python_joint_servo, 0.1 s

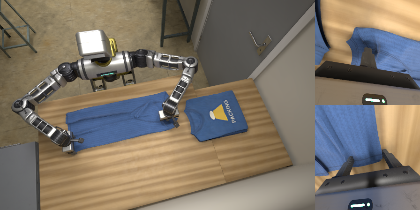R joints 91 58 -85 103 -88 96 -45, 440 -278 16, 0 0 -100, 100 0 0, 85. L joints 112 62 -104 106 -79 93 43, 418 296 44, -1 1 -100, 0 -100 -1, 0. Torso joints 232. Base. Camera 770 114 1223, -36 11 -93, 24 97 3
right.servo_j([1.597, 1.016, -1.478, 1.791, -1.528, 1.683, -0.790])
right.gripper.move(0.085)
left.servo_j([1.946, 1.086, -1.817, 1.856, -1.381, 1.619, 0.754])
left.gripper.move(0.000)
torso.move(0.232)
base.move(0.000, 0.000, 0.000)

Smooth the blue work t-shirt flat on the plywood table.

right.servo_j([1.593, 1.019, -1.480, 1.794, -1.537, 1.673, -0.789])
left.servo_j([1.928, 1.101, -1.825, 1.838, -1.404, 1.605, 0.721])
